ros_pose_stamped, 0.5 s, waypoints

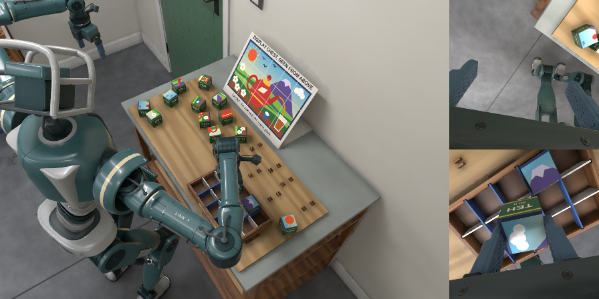R 314 -388 956, 4 -9 -100, -62 -78 4, 47. L 414 358 1104, 0 0 -100, 0 -100 0, 110. Base. Camera -205 -731 2011, 48 35 -81, 59 -81 0
right_pose: {position: {x: 0.3142, y: -0.3879, z: 0.9556}, orientation: {x: 0.944, y: -0.327, z: 0.032, w: 0.035}}
right_gripper: {position: 0.0469}
left_pose: {position: {x: 0.4136, y: 0.3581, z: 1.1043}, orientation: {x: 1.000, y: 0.000, z: 0.000, w: 0.000}}
left_gripper: {position: 0.1100}
base: {forward: 0.0000, left: 0.0000, turn_left: 0.000}

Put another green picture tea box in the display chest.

right_pose: {position: {x: 0.3119, y: -0.4659, z: 0.9534}, orientation: {x: 0.714, y: -0.697, z: 0.062, w: 0.023}}
right_gripper: {position: 0.0429}
left_pose: {position: {x: 0.4136, y: 0.3581, z: 1.1042}, orientation: {x: 1.000, y: 0.000, z: 0.000, w: 0.000}}
base: {forward: -0.0001, left: 0.0000, turn_left: 0.000}
